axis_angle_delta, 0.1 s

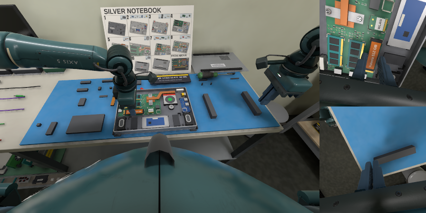R 402 -364 101, 0 0 -100, 100 -5 0, 4. L 406 102 45, 1 0 -100, -100 -7 -1, 24. Base. Head 0 52. Camera 105 0 440, 62 0 -78, 0 -100 0

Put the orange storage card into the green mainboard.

right gripper: 0.7
left position: 0.0 0.0 0.1; rotation: 1.00 -0.01 0.01 0.5; gripper: 0.7
base: 0.0 0.0 0.0
